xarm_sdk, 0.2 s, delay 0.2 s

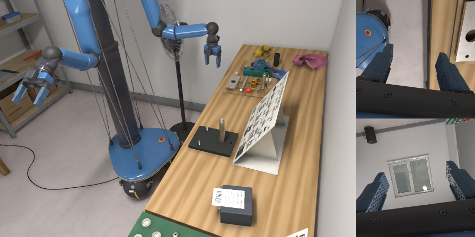R 277 -655 1190, 31 -85 -42, 94 34 0, 94. L 430 368 913, -1 0 -100, 100 1 -1, 70. Base. Camera 1291 -932 1717, -54 58 -61, 78 62 -10
right.set_servo_cartesian([277.5, -654.8, 1189.9, 179.6, 65.1, 109.6])
right.set_gripper_position(850)
left.set_servo_cartesian([430.0, 368.3, 913.2, -179.7, -0.2, 90.8])
left.set_gripper_position(633)
base.move(0.0, 0.0, 0.0)

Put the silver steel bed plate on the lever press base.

right.set_servo_cartesian([279.1, -655.7, 1188.8, 179.8, 65.0, 109.8])
left.set_servo_cartesian([431.3, 367.6, 912.9, -179.6, -0.3, 90.8])
base.move(56.3, -22.6, 3.6)
